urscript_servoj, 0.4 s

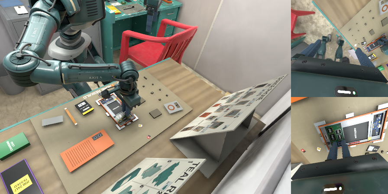R joints 58 73 -67 104 79 -85 155, 417 -387 33, 1 0 -100, -82 58 -1, 15. L joints 111 6 -86 82 -70 98 -101, 414 -47 273, 0 0 -100, 0 -100 0, 110. Torso joints 404. Base. Camera 543 -834 614, -9 69 -72, 96 25 12
servoj([1.0195, 1.2714, -1.1626, 1.8203, 1.3870, -1.4830, 2.7113]) # right
rq_move(221) # right
servoj([1.9395, 0.0981, -1.5069, 1.4396, -1.2171, 1.7120, -1.7613]) # left
rq_move(0) # left
set_torso([0.404])
set_base([0.000, 0.000, 0.0000])

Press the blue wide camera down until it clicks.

servoj([1.0222, 1.2648, -1.1597, 1.8211, 1.3873, -1.4909, 2.7173]) # right
rq_move(255) # right
